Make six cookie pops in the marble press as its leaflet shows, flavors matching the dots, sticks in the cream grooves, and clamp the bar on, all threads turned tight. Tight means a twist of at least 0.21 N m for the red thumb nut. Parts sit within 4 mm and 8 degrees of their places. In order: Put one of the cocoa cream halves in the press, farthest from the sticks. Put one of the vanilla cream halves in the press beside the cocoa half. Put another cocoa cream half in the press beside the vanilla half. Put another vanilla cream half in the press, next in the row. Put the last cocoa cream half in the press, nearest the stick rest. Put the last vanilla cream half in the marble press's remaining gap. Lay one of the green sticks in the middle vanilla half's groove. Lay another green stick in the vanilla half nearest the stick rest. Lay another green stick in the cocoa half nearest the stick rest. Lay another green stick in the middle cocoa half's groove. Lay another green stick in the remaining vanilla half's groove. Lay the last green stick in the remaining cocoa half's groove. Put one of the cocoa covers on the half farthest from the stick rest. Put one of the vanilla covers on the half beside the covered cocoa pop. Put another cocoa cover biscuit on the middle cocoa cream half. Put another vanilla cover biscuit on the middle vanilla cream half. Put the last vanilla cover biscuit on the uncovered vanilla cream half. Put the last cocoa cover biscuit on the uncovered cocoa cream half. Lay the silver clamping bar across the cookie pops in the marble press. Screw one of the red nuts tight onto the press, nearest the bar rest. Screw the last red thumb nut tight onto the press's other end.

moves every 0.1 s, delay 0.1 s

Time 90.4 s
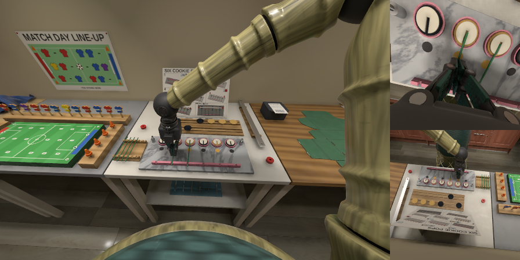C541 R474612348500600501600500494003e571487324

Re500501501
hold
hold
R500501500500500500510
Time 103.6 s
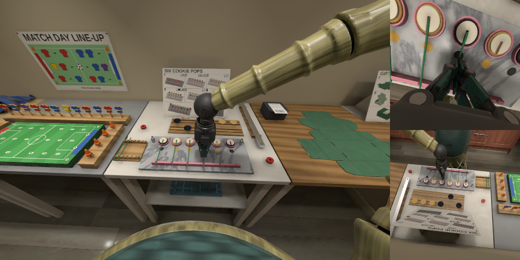C541 R508612346500600501600500494003e603488312

R500501500
hold
hold
R499500500500500500510
R500500500500500500509
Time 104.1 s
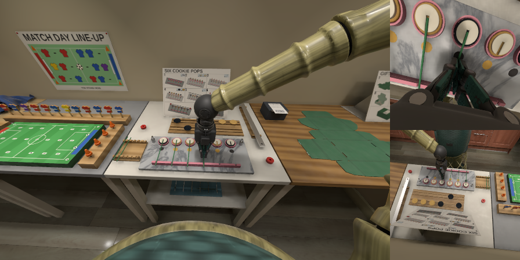C541 R508613346500600501600500494003e603488313

R500500500
hold
R499497500
R499493500
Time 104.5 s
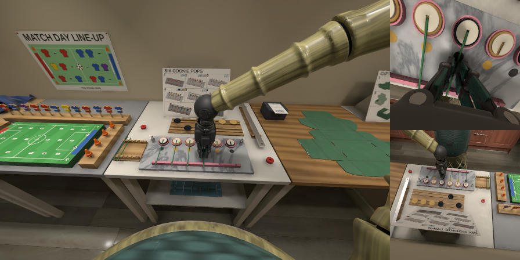C541 R508613346500600501600500494015e603489313

R497486500
R492478500e500495493
R478478502e488494500
R460485504e468493510
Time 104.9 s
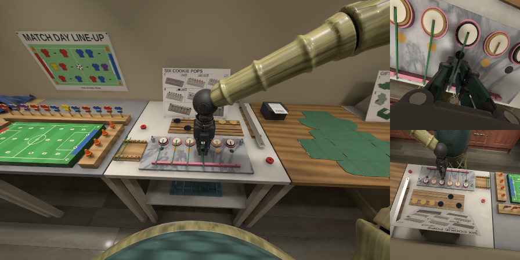C541 R507607347500600501600500494015e603486310

R447492506e453495518
R443497506e449498520
R443500506e448500519
R443501506e448503517
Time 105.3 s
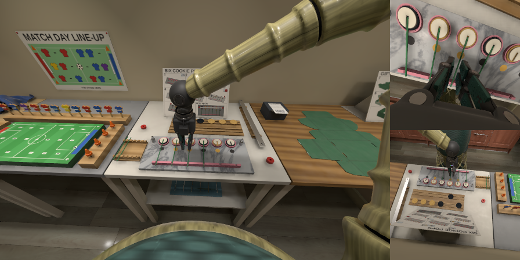C541 R486602349500600501600500494015e586484317

R442500506e449505515
R442500506e450506513
R443500506501501501500e450508511
R443501506e450510510
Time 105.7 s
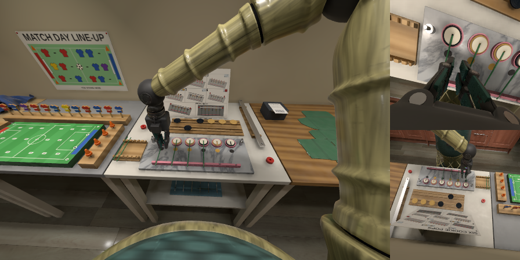C541 R460602352500600501600500494015e562486324

R442501506e450512508
R442501506e450513506
R444503506e452515506
R446506506e453517505
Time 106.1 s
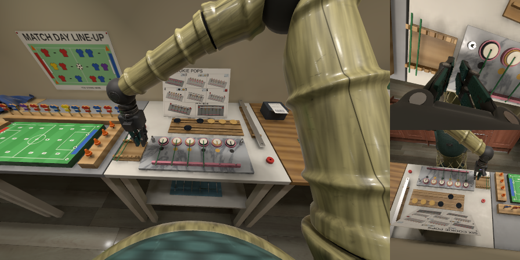C541 R432603355500600501600500494015e534493329

R455509505e459517503
R467512504e469515503
R480509503e482510502
hold
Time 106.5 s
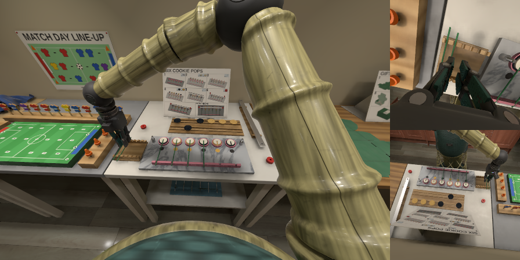C541 R414607357500600501600500494015e520499330

hold
R501500500
hold
R500503499500500500494
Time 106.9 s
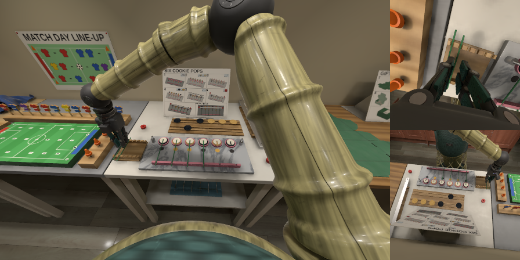C541 R413607357499600501600501494015e520499330

R500509498
R500513498
R500513498
R500510499
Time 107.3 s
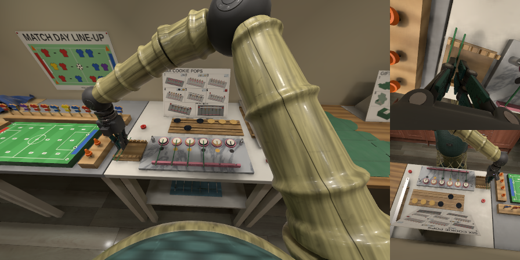C541 R413611356500600501600501493008e518501331

R500507499
R500505500
R500503500
hold
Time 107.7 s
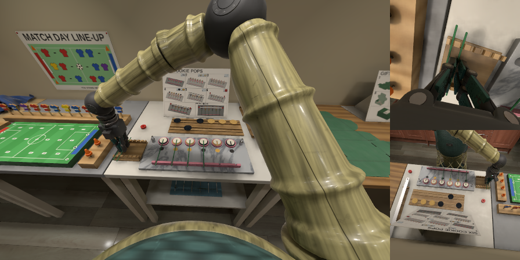C541 R413614356499600501600501494008e518501331

hold
R500500500499500500492
hold
hold
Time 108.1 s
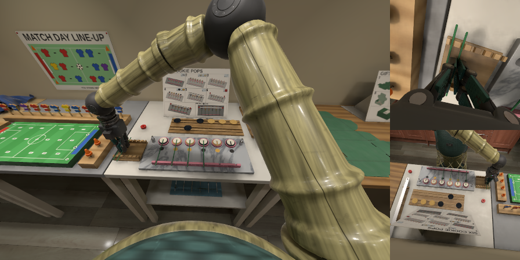C541 R413615356499600500600501494003e518502331

hold
hold
R500495500
R501489500e504496499
R505480499e511492498
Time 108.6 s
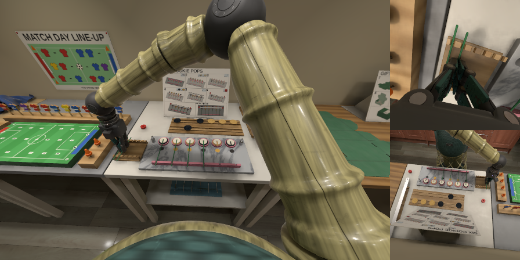C541 R413614356499600500600501494003e518501331

R513475498e518486496
R532479497e532482495
R549488495e545481496
R558494495e551483497
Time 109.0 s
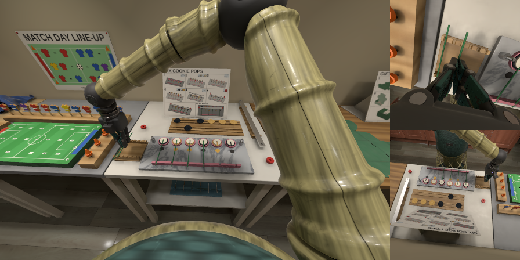C541 R420605355499600501600501494003e527496330

R560498495e552485496
R559500495e551488494
R560500495e551489492
R560500495e552491491
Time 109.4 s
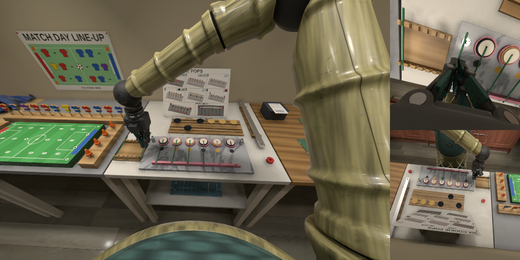C541 R446604353499600501600501494003e550489327

R560500494e552493489
R560501494e553495487
R559500494e553496485
R559500495e553498483
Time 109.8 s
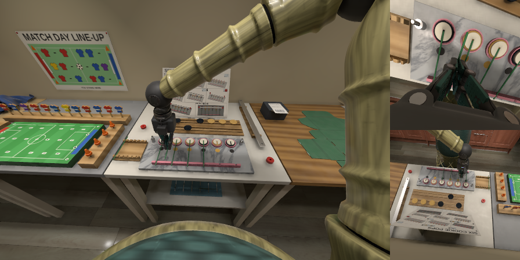C541 R472604350499600501600501494003e573485321

R559500495e554500481
R560500495e555502479
R560501494e554504477
R557503495e552507476
